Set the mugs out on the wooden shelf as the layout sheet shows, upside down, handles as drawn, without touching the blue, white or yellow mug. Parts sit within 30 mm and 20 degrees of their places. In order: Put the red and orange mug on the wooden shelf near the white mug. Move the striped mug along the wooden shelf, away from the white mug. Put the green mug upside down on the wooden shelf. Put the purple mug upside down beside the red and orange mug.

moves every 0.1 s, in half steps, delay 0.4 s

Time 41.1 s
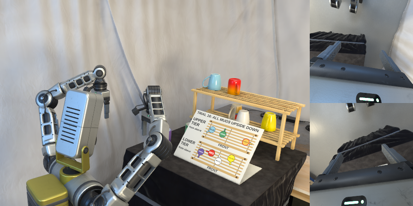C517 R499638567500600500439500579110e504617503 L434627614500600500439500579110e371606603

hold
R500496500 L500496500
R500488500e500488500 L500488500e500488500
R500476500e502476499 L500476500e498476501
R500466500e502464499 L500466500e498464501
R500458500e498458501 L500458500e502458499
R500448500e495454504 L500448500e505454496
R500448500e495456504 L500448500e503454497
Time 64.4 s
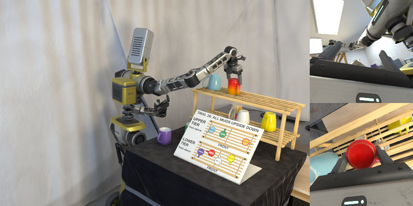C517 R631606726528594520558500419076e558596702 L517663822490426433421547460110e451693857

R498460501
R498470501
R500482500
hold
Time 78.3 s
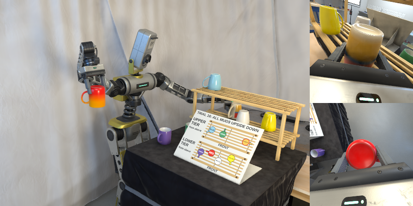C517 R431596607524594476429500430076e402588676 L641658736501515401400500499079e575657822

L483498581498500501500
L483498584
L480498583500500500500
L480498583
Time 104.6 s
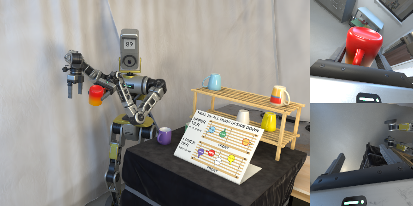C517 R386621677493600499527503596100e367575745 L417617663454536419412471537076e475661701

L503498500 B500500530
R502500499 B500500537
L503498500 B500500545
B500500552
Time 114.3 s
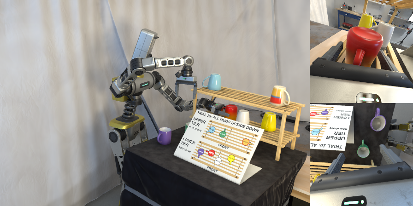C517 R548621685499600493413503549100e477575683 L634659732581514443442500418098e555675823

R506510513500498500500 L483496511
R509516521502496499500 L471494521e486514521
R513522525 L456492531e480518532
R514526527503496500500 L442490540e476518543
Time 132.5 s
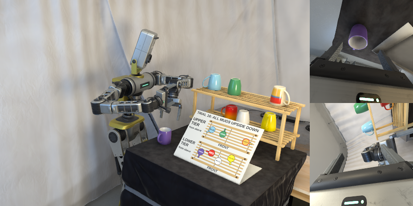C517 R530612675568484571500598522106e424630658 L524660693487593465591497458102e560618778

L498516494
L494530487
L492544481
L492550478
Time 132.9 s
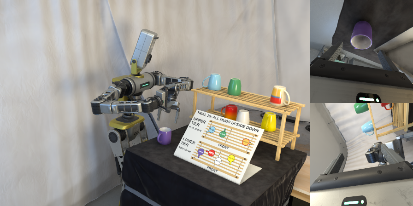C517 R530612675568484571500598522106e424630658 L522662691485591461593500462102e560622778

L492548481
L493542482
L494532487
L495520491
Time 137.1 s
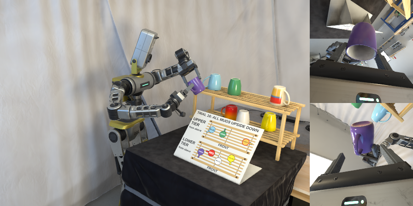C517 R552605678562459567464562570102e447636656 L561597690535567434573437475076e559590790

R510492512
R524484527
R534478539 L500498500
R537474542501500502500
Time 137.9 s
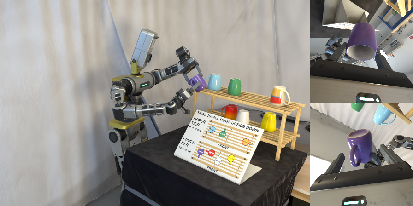C517 R560603684564460566463559572102e454636657 L562595690537565433572435476076e559589791

R509494508
L500498500
hold
R497500500500500500460
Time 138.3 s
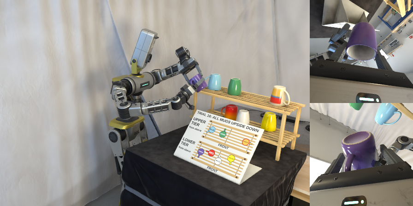C517 R567598691564460566463558572102e461634658 L562595690537564433572434477076e559589791

R497500500500500500460
R500500500502500499464
hold
hold
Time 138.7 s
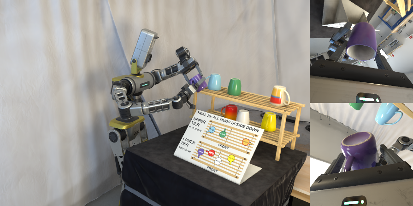C517 R568598692564460566463558572101e462634659 L562595690537564433572434477076e559589791

hold
L497498500498500501521
hold
hold
R498496501
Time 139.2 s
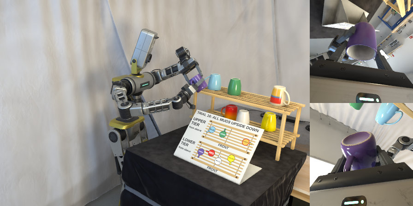C517 R568598692564459565463558572076e462635659 L562595690537565433572434476076e559589791

L501500502
L500500503
L498496507
L493490514502500499500
L488480523
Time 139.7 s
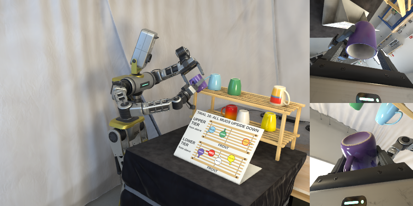C517 R568598692564459565463558572076e462635659 L562594690537564433572435477097e559589791

L483472532
R500502503496502498500e499494498 L477476545501498502500
R500510503488504495500e496494498 L476492556
R498518507476510489500e493498498 L476520566504496505500
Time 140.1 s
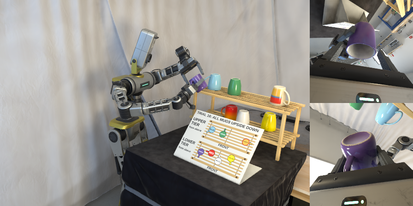C517 R568598692564459565463558573076e462635659 L561594692537564433572434476097e559588792

R499532511462514482500e490500498 L480552573507494505500
R497540515453518477500 L481580575511494507500
R495546517447518473500 L481596575512494508500e530530553
R494548518446518472500 L481598572512494508500
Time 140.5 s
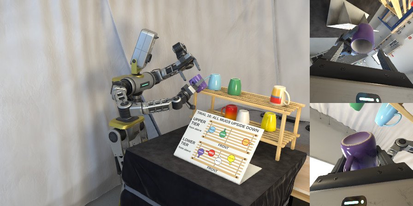C517 R568599692564461566465562571076e462634658 L557590701537565434572435477097e561586797

R495550522446516472500 L483596568511496507500
R498550523448516471500 L486584558509496505500
R498552523446514469500 L489564543509496505500
R499552524446514469500 L493540526
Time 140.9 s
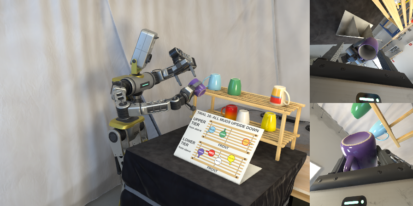C517 R567607695567473569485586549076e459634658 L553604717537570439576439476097e567591809

R500552526446512469500
R504552527446512469500
R506554526446510469500
R509556526446510469500
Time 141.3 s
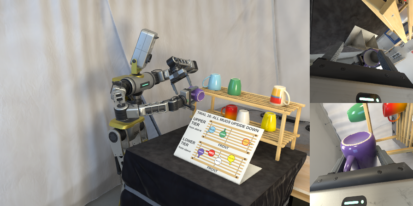C517 R567619700571486569509599510076e456637658 L550622729536575445579444475097e571597816

R515554524445508467500
R518554522445508467500
R522554518446508469500
R525554515445506470500
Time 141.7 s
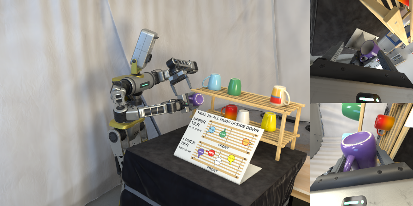C517 R567631705575498566530590469076e455640658 L550624731536576446579445475097e572598817

R530552509445506470500
R534548501446506472500
R536544494447506473500
R535534492457504479500
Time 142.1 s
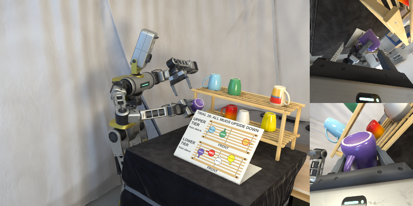C517 R571643710580505560545560434076e458645660 L550624731536576446579445474097e572598817

R528524493467502485500
R516512492480502491500
R506504495 L498500501
R500500500499500498500
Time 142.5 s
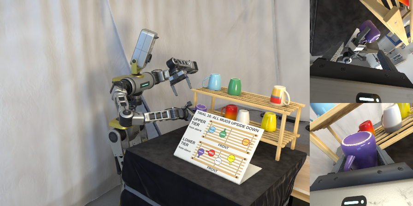C517 R579653711584512553551518416076e463648662 L550624731536576446579445474097e572598817

hold
hold
R507498518500492500500
R515498537500484500500
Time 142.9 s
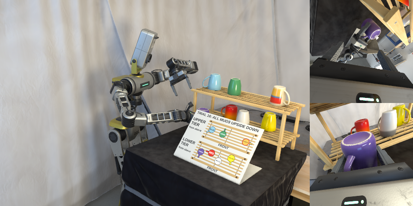C517 R583657709585514550550500414076e466649664 L550624731536576446579445474097e572598817

R522500555500476500500
R523500563502472499500
R525498572502470499500
R528498575500468500500e568502545
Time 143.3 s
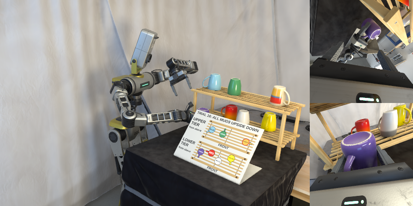C517 R583657711584514552552500415076e467650665 L549624731536576446579445474097e572598817

R529496577500466500500e573494551
R528498575500468500500
R528498575500470500500
R528496572500472500500
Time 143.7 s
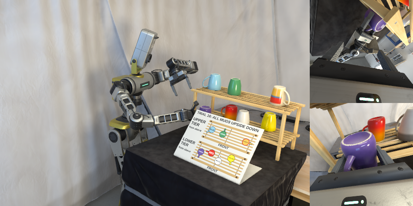C517 R588657724572514568569500427076e478655672 L550624731536576446579445474097e572598817

R526498567500478500500
R522498559500484500500
R518500544500492500500
R514502533
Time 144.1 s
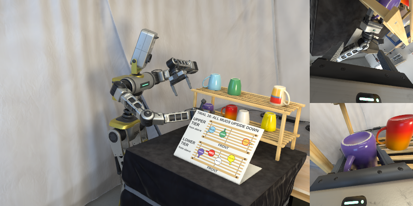C517 R595657740553514583584500446076e494653685 L550624731536576446579445474097e572598817

R510508518500500500500
R505510509
R501508502
R500506500
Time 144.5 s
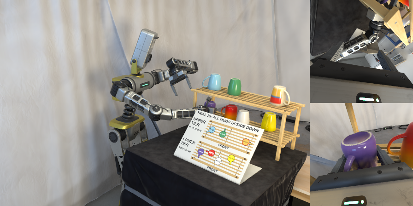C517 R600657753542514590591500458076e505649698 L550624731536576446579445474097e572598817

hold
hold
hold
hold
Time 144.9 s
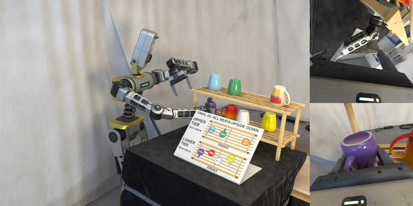C517 R601659756542514590591500458076e506649701 L550624731536576446579445474097e572598817

hold
hold
hold
R499498498500500500521
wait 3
R499502498
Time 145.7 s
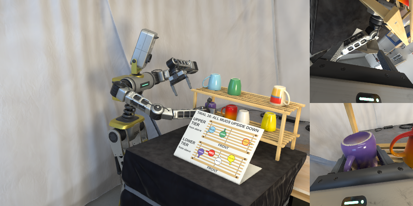C517 R601660756542514590591500458076e506649701 L550624731536576446579445474097e572598817

R497500497
R495500491
R492498481
R485496466
R478492451
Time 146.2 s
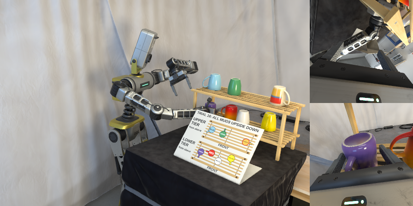C517 R601659755542514590591500458097e506649701 L550624731536576446579445474097e572598817

R474492436500506500500
R473492426500514500500
R479494417500526500500
R488496412500538500500
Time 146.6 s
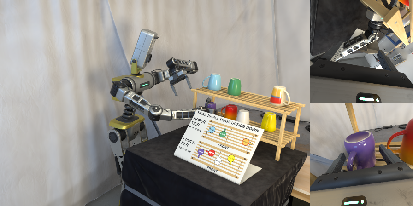C517 R599659750542514590591500458097e504650697 L550624731536576446579445474097e572598817

R492500408500548500500
R495502406500552500500
R498500406500552500500
R498498409500552500500e444462447
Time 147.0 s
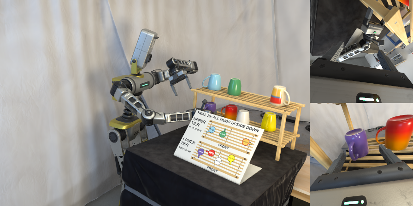C517 R594657733555515582583500445097e494653684 L550624731536576446579445474097e572598817

R486496423500544500500e450442448
R468492446500532500500 L500500500
R460490470502518499500
R460488489502508499500
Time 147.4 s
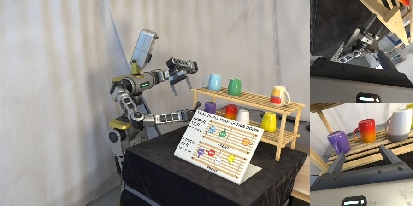C517 R592657716579515560560500420097e478653671 L549624731536576446579445474097e572598817

R472494500
R487496503
R497500503
hold
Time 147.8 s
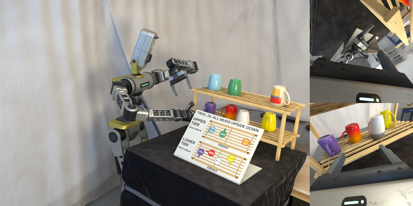C517 R587656703591514538539500408097e468639661 L550624731536576446579445474097e572598817

hold
hold
hold
hold
R501502502
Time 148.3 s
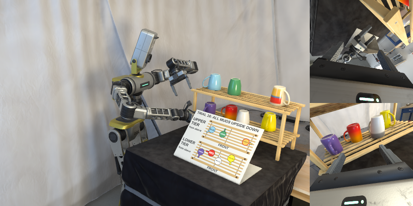C517 R583655704592514538538500407097e465635660 L550624731536576446579445474097e572598817

hold
hold
hold
hold
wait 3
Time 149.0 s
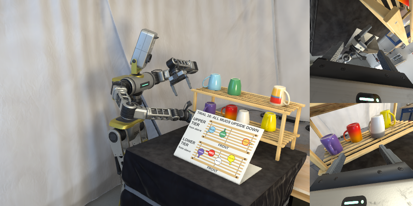C517 R583655704592514538538500407097e465635660 L550624731536576446579445474097e572598817

hold
hold
hold
hold
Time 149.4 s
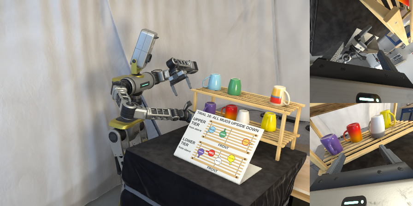C517 R583655704592514538538500407097e465635660 L550624731536576446579445474097e572598817

hold
hold
hold
hold
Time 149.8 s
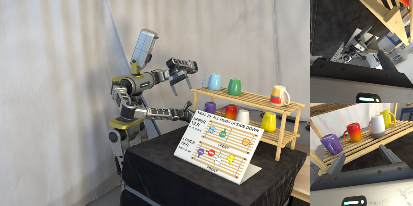C517 R583655704592514538538500407097e465635660 L550624731536576446579445474097e572598817

done
